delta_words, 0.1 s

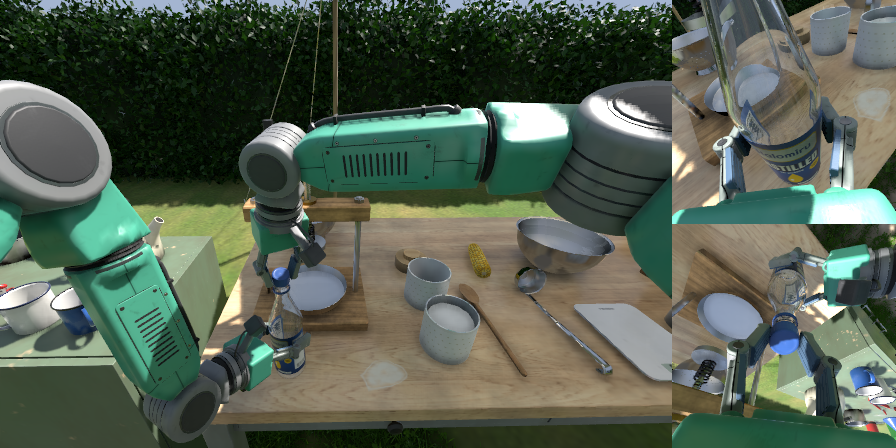R -96 296 378, -12 97 20, -87 0 -49, 31. L -91 449 389, 54 29 79, 83 0 -56, 64. Base. Head 0 27. Camera 568, 0 46 89, 100 0 0

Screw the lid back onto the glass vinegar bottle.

R left 1 down 2 away 2 tipaway 0 close 10 L up 1 tipaway 0 close 10 B500500500
